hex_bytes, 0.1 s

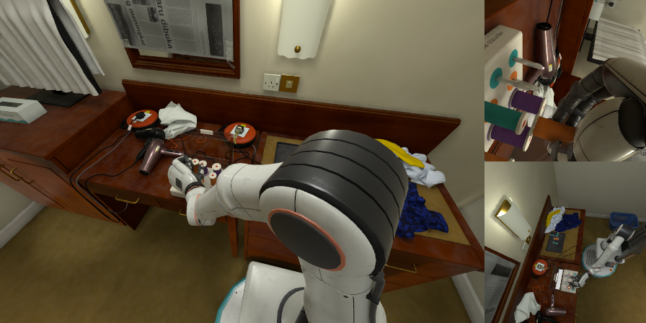R -197 588 503, 18 38 91, -97 -5 22, 24, tips 21 44 177, 33 89 178, 9 91 177, -14 61 80, -32 59 73. Base. Head 13 48. Camera 747, 0 74 67, 100 0 0

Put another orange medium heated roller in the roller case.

8417FE81F800800800EFE80080D7F37FE7EA7FB800800800800800800800800800800800800800800
